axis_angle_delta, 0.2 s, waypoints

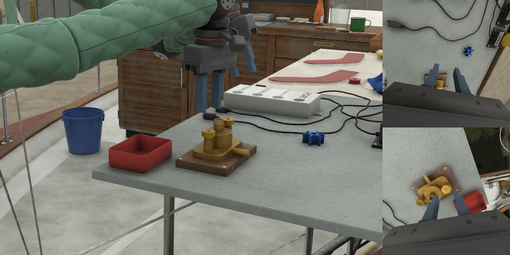R 744 -60 135, 0 0 -100, -40 -92 0, 36. L 752 186 160, 36 -4 -93, 92 -19 36, 36. Camera 1071 -1118 424, -31 90 -29, 94 33 2

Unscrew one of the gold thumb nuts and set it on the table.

right position: 0.0 0.0 -0.8; rotation: -0.01 0.00 -1.00 19.2
left position: 0.0 0.0 0.0
